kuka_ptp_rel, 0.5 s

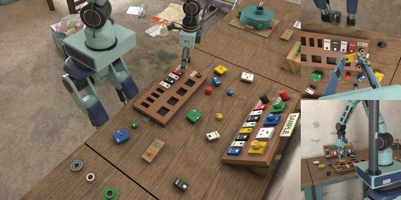R joints -28 18 -4 123 3 38 -1, 385 162 102, 0 1 -100, -39 92 1, 45. Torso joints 347. Base. Camera 770 -602 777, -41 54 -74, 79 61 2

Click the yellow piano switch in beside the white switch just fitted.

PTP_REL {A1 21.21, A2 -5.62, A3 6.01, A4 9.59, A5 -2.97, A6 -4.06, A7 -64.52}
GRIP(33.7)
